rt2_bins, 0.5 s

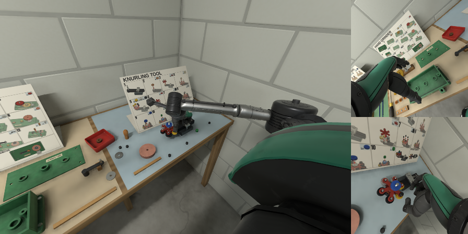R 458 -368 944, -1 -1 -100, 52 -86 0, 13, tips 17 27 107, 17 67 108, 6 43 74, -10 41 65, -21 39 59. L 439 264 1102, 0 0 -100, -100 0 0, 96, tips 15 12 123, 21 -106 124, 4 -106 125, -13 -107 122, -28 -104 102. Base. Head -38 34. Camera 101 -54 1370, 61 -51 -61, -61 -79 4

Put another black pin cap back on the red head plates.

0 116 120 129 128 128 195 221 128 128 128 128 128 128 128 128 128 128 127 129 128 128 128 128 128 128 128 128 128 0 128 128 128 128 128 128 128 128 128 128 128 128 128 128 128 128 128 128 128 128
